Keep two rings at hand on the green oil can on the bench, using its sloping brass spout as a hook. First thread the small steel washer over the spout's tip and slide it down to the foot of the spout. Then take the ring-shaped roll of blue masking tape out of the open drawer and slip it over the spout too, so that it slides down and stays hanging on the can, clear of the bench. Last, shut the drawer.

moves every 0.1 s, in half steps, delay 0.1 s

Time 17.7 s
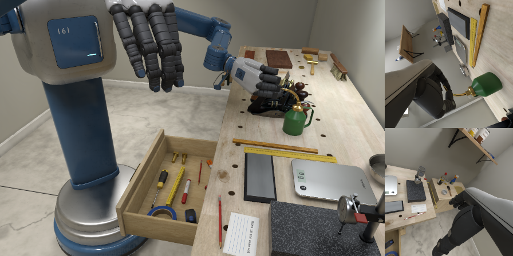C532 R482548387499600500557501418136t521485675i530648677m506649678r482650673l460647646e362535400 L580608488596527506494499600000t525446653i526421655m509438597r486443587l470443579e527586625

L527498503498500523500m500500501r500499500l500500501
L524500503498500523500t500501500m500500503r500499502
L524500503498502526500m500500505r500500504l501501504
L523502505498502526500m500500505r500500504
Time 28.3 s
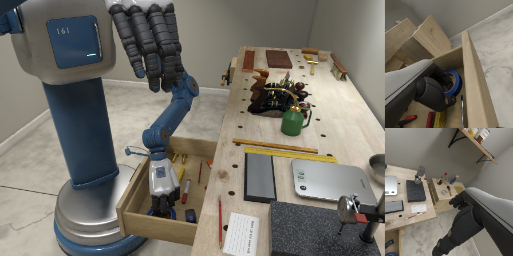C532 R481548387499600501557501418136t521485675i530648677m506649678r482650673l460647646e362535400 L466712444500600500475500597016t521454677i534417678m509417678r486443593l470445584e487648582

Lt501487496i499507498m499505498r500500496l501499496
Rt500503501i500497501m500497500r500497500l500498501 L499494501t502486496r500500496l501499496
Rt500506501i500493501m500493500r500493500l500495503 L499484501t502485496i499507498r499500496
Rt500510501i500490501m500490500r500490500l500493504 L499464501r499500496l500499497
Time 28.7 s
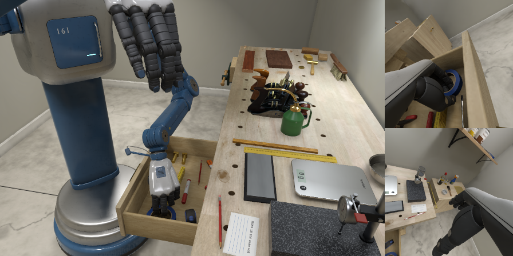C532 R481548387499600501557501418136t521486676i530647677m506648678r482648673l460646647e362535400 L466712444500600500475500597015t521453677i534417678m509417678r486443588l470443579e487648582

Rt500511501i500490500m500489500r500489500l500494503 L500438500i498508497m500506497r500499496l500499497
Rt500511500i500491500m500489500r500489500l501493503 L500412500t502485496i498510497m500507497r500499496l500499497
Rt500510500i500490500m500489500r500489500l500494503 L499392501t502483494i498511496m500508496r500499496l500499497e533478482
R490506507t500510500i500490500m500489500r500490500l500494502 L503384508503506500500t503482494m499509496l500499497
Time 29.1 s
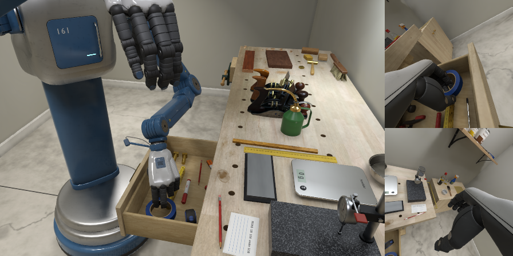C532 R481548387499600501557501418112t521500677i530633678m506634678r482634673l461634652e362535400 L467699444500600500475500597014t521453677i534417678m509417678r486442583l470442575e490646581

R482524516499496499500t500510500i500489500m500489500r500490500l499494502 L512384519507512501500r499498498
R470548530499492499500t500511500i500489500m500489500r500489500l500491502 L523394532514520502500m499508496r499498498l500499498
R459570541500488500500t500510500i500489500m500489500r500489500l500490501 L530408544520528502500
R451584550501488499500t500510500i500489500m500489500r500489500l500490501 L536420552523534502500r500498499
